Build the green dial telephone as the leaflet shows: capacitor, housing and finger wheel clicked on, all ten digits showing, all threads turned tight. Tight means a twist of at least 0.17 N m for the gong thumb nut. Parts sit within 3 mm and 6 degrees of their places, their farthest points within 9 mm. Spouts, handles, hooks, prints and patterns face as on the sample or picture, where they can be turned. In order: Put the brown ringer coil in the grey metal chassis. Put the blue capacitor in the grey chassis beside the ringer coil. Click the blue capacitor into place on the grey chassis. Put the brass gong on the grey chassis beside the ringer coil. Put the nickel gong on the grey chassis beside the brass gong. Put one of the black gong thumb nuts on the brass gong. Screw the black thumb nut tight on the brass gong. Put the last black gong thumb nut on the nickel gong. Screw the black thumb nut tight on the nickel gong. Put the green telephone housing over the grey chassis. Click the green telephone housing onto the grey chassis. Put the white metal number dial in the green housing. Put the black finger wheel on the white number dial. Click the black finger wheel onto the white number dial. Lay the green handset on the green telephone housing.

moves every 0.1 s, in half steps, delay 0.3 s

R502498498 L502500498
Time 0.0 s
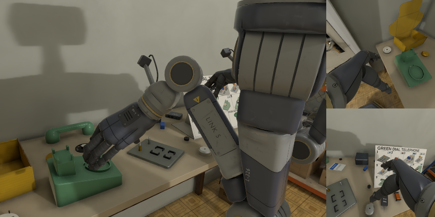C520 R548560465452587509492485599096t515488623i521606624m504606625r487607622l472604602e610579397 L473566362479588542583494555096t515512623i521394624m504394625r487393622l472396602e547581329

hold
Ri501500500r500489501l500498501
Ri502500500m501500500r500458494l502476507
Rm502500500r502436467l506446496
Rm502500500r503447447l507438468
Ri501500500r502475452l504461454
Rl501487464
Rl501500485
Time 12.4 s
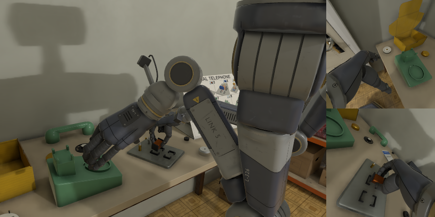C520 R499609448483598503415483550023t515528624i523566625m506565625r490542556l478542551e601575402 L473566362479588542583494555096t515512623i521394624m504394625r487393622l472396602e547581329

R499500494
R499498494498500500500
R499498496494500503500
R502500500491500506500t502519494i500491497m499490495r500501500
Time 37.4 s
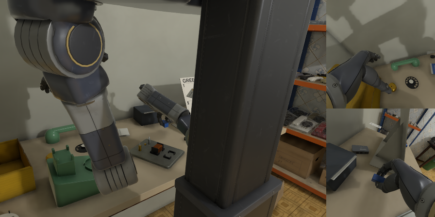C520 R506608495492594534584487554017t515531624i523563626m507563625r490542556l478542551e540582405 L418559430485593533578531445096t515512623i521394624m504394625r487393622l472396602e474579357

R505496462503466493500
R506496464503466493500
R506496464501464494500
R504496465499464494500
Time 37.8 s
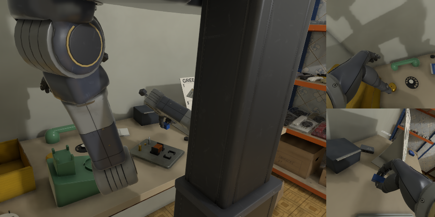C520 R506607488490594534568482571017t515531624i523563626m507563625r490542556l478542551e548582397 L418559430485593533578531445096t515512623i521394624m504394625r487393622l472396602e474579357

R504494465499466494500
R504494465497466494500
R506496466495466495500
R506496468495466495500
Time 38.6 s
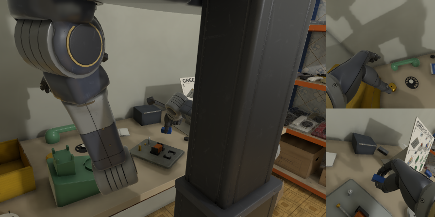C520 R508605472482596522516481597017t515531624i523563626m507563625r490542556l478542551e570574379 L418559430485593533578531445096t515512623i521394624m504394625r487393622l472396602e474579357

R505496471489466496500
R503494471489466496500
R502496469489466494500
R502496469489468494500
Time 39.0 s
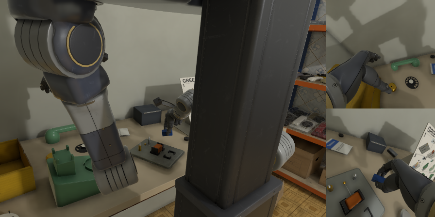C520 R509605466481598512493487599017t515531624i523563626m507563625r490542556l478542551e574572377 L418559431485593533578531445096t515512623i521394624m504394625r487393622l472396602e474579357

R502496469489468496500
R500496469489466496500
R503496471491466496500e518496521
R503494471491466496500e516498521
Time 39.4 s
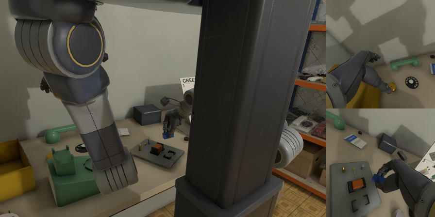C520 R510604458484599497465497593017t515531624i523563626m507563625r490542556l478542551e580569378 L418559431485593533578531445096t515512623i521394624m504394625r487393622l472396602e474579357

R500494469489466494500e508502521
R500496469489466494500
R500496469489466496500
R500498469489468496500
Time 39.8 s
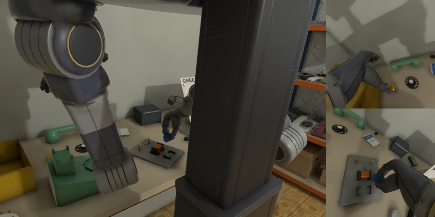C520 R510603452490599486441505581017t515531624i523563626m507563625r490542556l478542551e583569383 L418559431485593533578531445096t515512623i521394624m504394625r487393622l472396602e474579358

R500506469489468494500
R501514473491470496500
R503528481493482497500
R502538491498494498500
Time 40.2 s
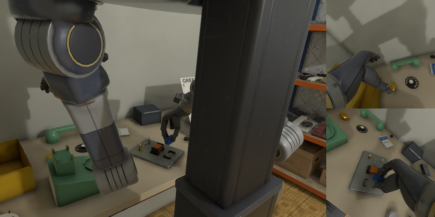C520 R511602446498597478425513565017t515531624i523563626m507563625r490542556l478542551e583570386 L418559431485593533578531445096t515512623i521394624m504394625r487393622l472396602e474579357

R499526496
R500508498500500500500
hold
hold
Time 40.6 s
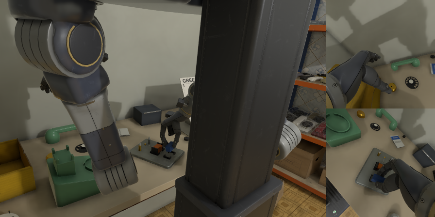C520 R511609442504596473417518552017t515531624i523563626m507563625r490542556l478542551e584570388 L418559431485593533578531445096t515512623i521394624m504394625r487393622l472396602e474579357

hold
R502500498502500502500
R502502498503498508500
R502504498504498509500
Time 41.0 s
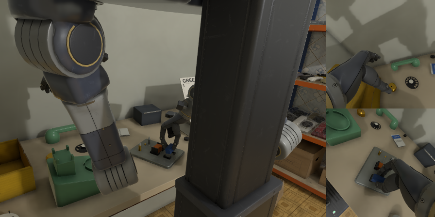C520 R511609442504596473417518552017t515531624i523563626m507563625r490542556l478542551e584570388 L418559431485593533578531445096t515512623i521394624m504394625r487393622l472396602e474579357

R502506500504498509500
R500506498503498508500
R500506498
R499506496
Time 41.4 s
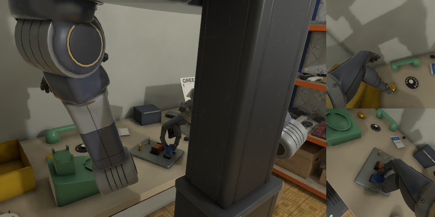C520 R511611442498597475415512551017t515531624i523563626m507563625r490542556l478542551e586567386 L418559430485593533578531445096t515512623i521394624m504394625r487393622l472396602e474579357

R499502494
R499500494500500502500
R497500494498500502500
R499500496494502503500
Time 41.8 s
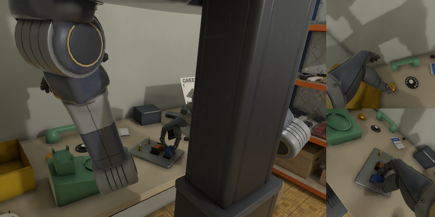C520 R511612442497597476415510551017t515531624i523563626m507563625r490542556l478542551e587567385 L418559431485593533578531445096t515512623i521394624m504394625r487393622l472396602e474579357

R502500498491502506500
R500502500491500506500
R500502500491500506500
R498500500
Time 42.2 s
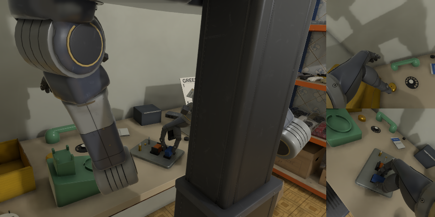C520 R511612441495596473415510551017t515531624i523563626m507563625r490542556l478542551e587567385 L418559431485593533578531445096t515512623i521394624m504394625r487393622l472396602e474579357

R496498501498500500500
R496498501500500502500
R498500500503500506500
R500500498508500513500
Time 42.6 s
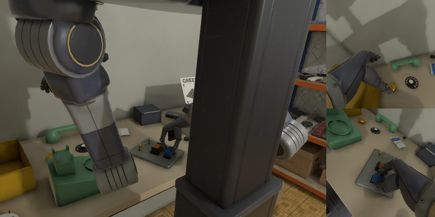C520 R510612442492594468415510551017t514531624i523563626m507563625r490542556l478542551e585568386 L418559431485593533578531445096t515512623i521394624m504394625r487393622l472396602e474579357

R503500495511500518500
R503502495512500520500e525472471
R503504495510500519500
R503506495506502513500
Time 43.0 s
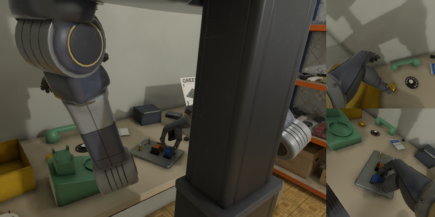C520 R511613442484595472414500551017t514531624i523562625m507563625r490542556l478542551e587566382 L418559430485593533578531445096t515512623i521394624m504394625r487393622l472396602e474579357

R502510498
R500510498
hold
R500508500t504520494i499494498m499494498r499501500
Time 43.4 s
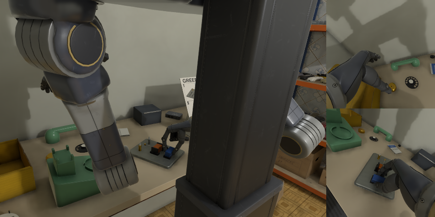C520 R511613441475594477415489551017t514530624i523562625m507563625r490542556l478542551e590562378 L418559430485593533578531445096t515512623i521394624m504394625r487393622l472396602e474579357

R498500500
hold
hold
hold
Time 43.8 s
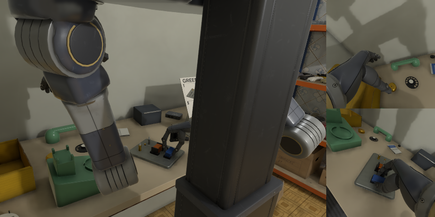C520 R511614441474594477415489551017t514530624i523561625m506562624r490542556l478542551e590562378 L418559430485593533578531445096t515512623i521394624m504394625r487393622l472396602e474579357

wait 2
R498502500500502500500
R498500500498504498500
R498500500493506495500
R498502502489504494500
R497504505487502494500
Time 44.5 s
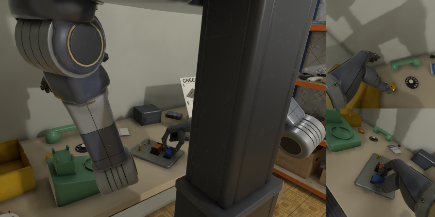C520 R511613441475594477415490552017t514530624i523562625m506563625r490543556l478542551e590562378 L418559430485593533578531445096t515512623i521394624m504394625r487393622l472396602e474579357

R496506503487500494500
R498504502491500496500
R498502500
R498504498
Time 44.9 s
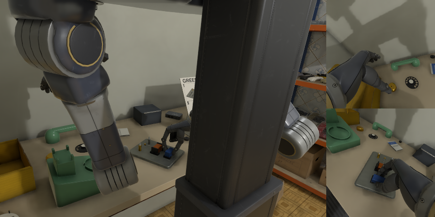C520 R511614442479592468416499554017t514531624i523562625m506563625r490543556l478542551e588565382 L418559431485593533578531445096t515512623i521394624m504394625r487393622l472396602e474579357

R498506498
hold
hold
R498500500500500500500
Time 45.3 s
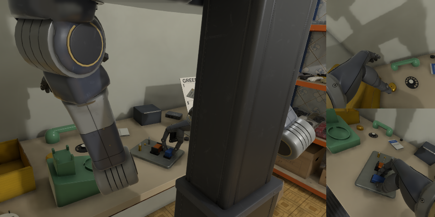C520 R511614442479592467416500554017t514531624i523562625m506563625r490543556l478542551e587566383 L418559430485593533578531445096t515512623i521394624m504394625r487393622l472396602e474579357

hold
hold
hold
R500500498
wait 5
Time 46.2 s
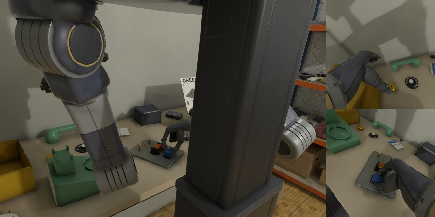C520 R511614442479592467416500554017t514531624i523563625m506563625r490543556l478542551e587565382 L418559430485593533578531445096t515512623i521394624m504394625r487393622l472396602e474579357

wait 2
Rt503516495i499493498m500494498
Rt501506498i500497499m500498499
Rt500499500i500501500m500501500
Rt500498500i500502500m500502500
Rt500497500i500503500m500503500
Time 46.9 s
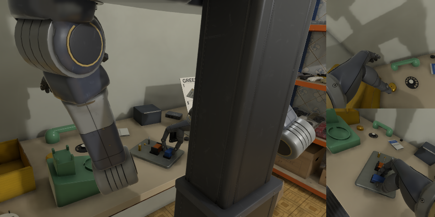C520 R511614442479592467416500554017t515531624i523563625m506564625r490543556l478542551e587566382 L418559430485593533578531445096t515512623i521394624m504394625r487393622l472396602e474579357

Rt500496500i500504500m500505500
Rt500495500i500505500m500507500r500499504l500499501
R500498498m500507500l501498505
Rt501498500m500507501r500498507l500499504
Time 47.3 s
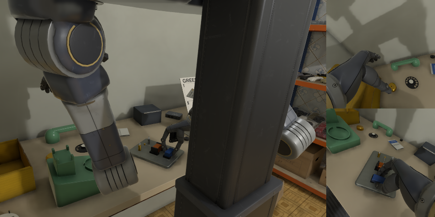C520 R511614442479592467416500554023t514527624i524566625m506566625r490543556l478542551e587565382 L418559430485593533578531445096t515512623i521394624m504394625r487393622l472396602e474579357

Rm500506501l501498504
Rr500501503l501499504
R498494500m500505501r500500502l501499504
R496484501500500498500r500500502
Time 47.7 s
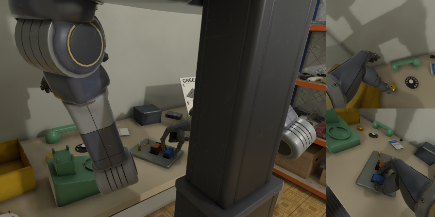C520 R511614442479592467416500554031t515524624i524570625m506569625r490541562l478540555e588565382 L418559430485593533578531445096t515512623i521394624m504394625r487393622l472396602e474579357

R496470501r500499502
R500460498
R502462498m500497500
R499468496m500496500
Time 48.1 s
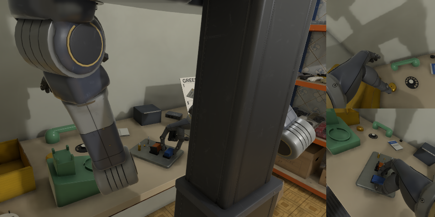C520 R511610442479592467416500554033t515524624i524570625m506574626r490541565l479539559e587566383 L418559431485593533578531445096t515512623i521394624m504394625r487393622l472396602e474579357

R500480498
Rm500498500
hold
hold
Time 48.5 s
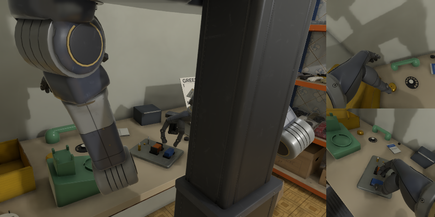C520 R511604442480592467416501554032t515524624i524570625m506571626r490541566l479539559e587566383 L418559430485593533578531445096t515512623i521394624m504394625r487393622l472396602e474579357

hold
R499500496506500497500t500503500i500496500m500496500
R499502496513500492500t500505500i500495500m500494500
R499502494518500489500t500505500i500495500
R499502494524500487500t500505500i500494500m500494500
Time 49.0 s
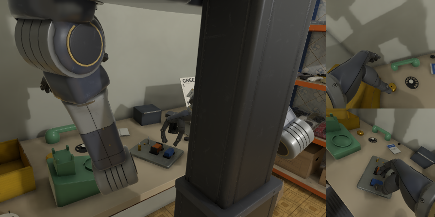C520 R511604442481593469416501554030t515524624i524569626m506570626r490541566l479539559e587566383 L418559431485593533578531445096t515512623i521394624m504394625r487393622l472396602e474579357

R497502494526500487500t500504500i500495500m500494500
R497502494526500485500t500504500i500494500m500494500
R499504494524500485500t500504500i500494500m500494500
R499508494521500490500t500505500i500494500m500494500
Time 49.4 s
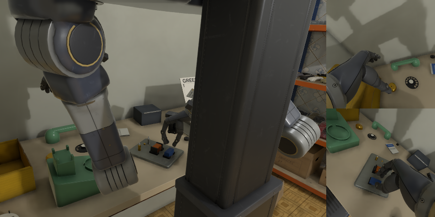C520 R511605442490598485416500554017t515530624i524562626m506562626r490541566l479539559e590563380 L418559431485593533578531445096t515512623i521394624m504394625r487393622l472396602e474579357

R497516496513500494500t500505500i500494500m500494500
R499520496506500497500t500505500i500494500m500494500
R500514498t500505500i500495500
Rt500505500
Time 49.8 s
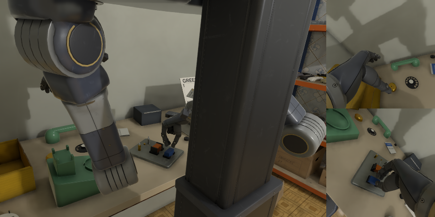C520 R511607442498600499416499554004t515535625i524555626m506555626r490541566l479539559e591561377 L418559430485593533578531445096t515512623i521394624m504394625r487393622l472396602e474579357

Rt500505500i500498499m500499499
Rt500510497i499494498m499495497r500500499
Rt501518493i497491496m499491495r500500498l500501498
R502502498t501515494i498492497m499492496r500500497l501500497
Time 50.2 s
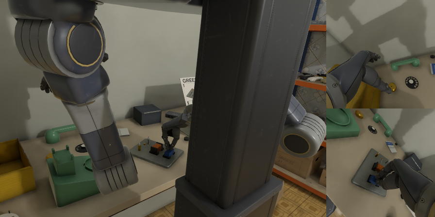C520 R511609442498600500416499554000t515540625i524551626m506551626r490541566l479539559e591560377 L418559431485593533578531445096t515512623i521394624m504394625r487393622l472396602e474579357

R502508498t501506497i499496498m500497498r500500497l501501497
R500512498t500500499i500499499m500500499r500500497l501501497
R500512498m500500499r500500497l500500498
R500514498t501507498i498497499m500497499r500501498l500501498
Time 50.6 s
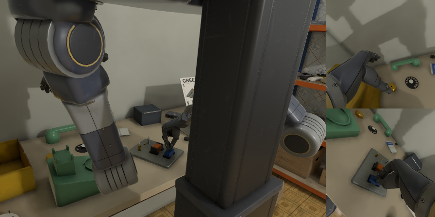C520 R511610442498600500416499554000t515543624i524550625m506549625r490541563l479539557e591560377 L418559430485593533578531445096t515512623i521394624m504394625r487393622l472396602e474579357

R502516498t503523490i496489495m499489494
R502518498t505535480i495482491m498483490r500501498l500501499
R502520500t506537478i495481490m498483489r500501498l500501498
Rr500501497
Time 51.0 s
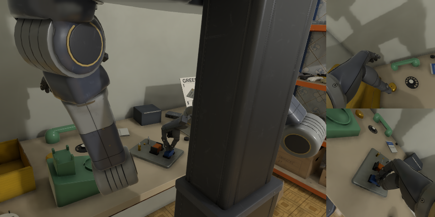C520 R510611442498600500416498554000t515542624i523550625m506550624r490541560l479540554e591560377 L418559430485593533578531445096t515512623i521394624m504394625r487393622l472396602e474579357

Rl500501498
R502518498r500501498
Rl500500499
hold
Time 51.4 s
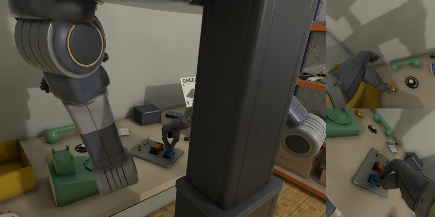C520 R510611442498600501416498554000t514545623i523547624m506547623r490542558l478541552e591560377 L418559430485593533578531445096t515512623i521394624m504394625r487393622l472396602e474579357

R500496500
R502488498
R500480498t505530482i496485492m499487491
R501470496t503513493i499498498m500499497r500498502l500499501
R501472496t501489501i501514501m501515501r500499504l501498506
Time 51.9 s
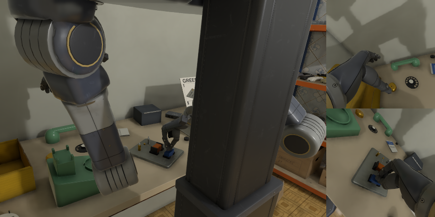C520 R510610442498600500416499554000t515546622i523548625m506547624r490543556l478542551e591561377 L418559431485593533578531445096t515512623i521394624m504394625r487393622l472396602e474579357

R500486498t500478502i502518500m501520501r500498506l501498507
R500496500m501518502
Ri500510500r500500502l500499504
Rr500500502l500500502
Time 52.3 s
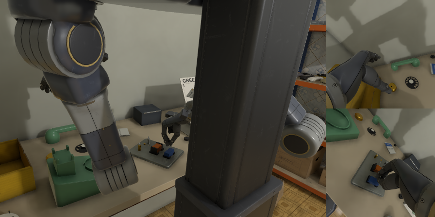C520 R511605442498600500416499554005t516539623i524559625m506559624r490541560l478540556e591561377 L418559430485593533578531445096t515512623i521394624m504394625r487393622l472396602e474579357

Rr500500502
hold
Rr500500502 Li501500500m501500500r500516501l500505502
Li502500500r500543492l502529507
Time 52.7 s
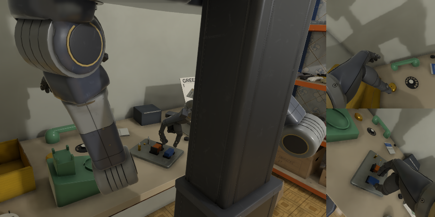C520 R511605442498600500416499554030t515524624i524569625m507570625r490541564l478539560e591561377 L418559431485593533578531445096t515512623i521394624m504394625r487393622l472396602e474579357

Lm502500500r502563465l506558492
Li502500500r503550448l507559464
Lr503524456l505535455
Lr501504478l501508466
Ll500500485
